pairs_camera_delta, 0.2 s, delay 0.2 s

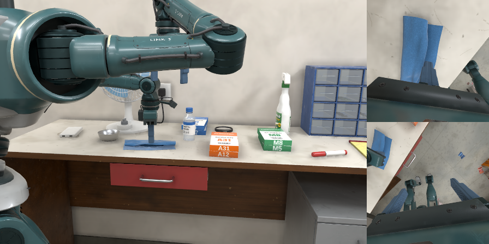R -42 -125 900, 0 98 22, 72 15 -67, 110. L -121 66 1202, -1 96 29, 4 29 -96, 0. Base. Camera 469, 1 -98 -22

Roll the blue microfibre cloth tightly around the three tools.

R: position x=+0 y=+0 z=+0 | L: position x=-1 y=+21 z=+2 rotation rx=+0.4 ry=+0.0 rz=+0.1 | base forward=+0 left=+0 turn_left=+0.0
